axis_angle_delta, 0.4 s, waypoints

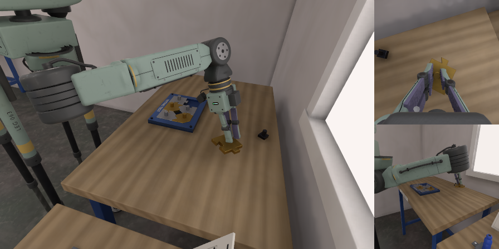R 791 148 97, 38 -4 -93, -11 -99 0, 15. Base. Camera 892 -337 461, -38 73 -57, 87 49 5

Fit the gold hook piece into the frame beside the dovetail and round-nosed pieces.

position: -11.8 11.5 0.1; rotation: 0.00 0.01 -1.00 21.8; gripper: 0.1
base: 0.0 0.0 0.0
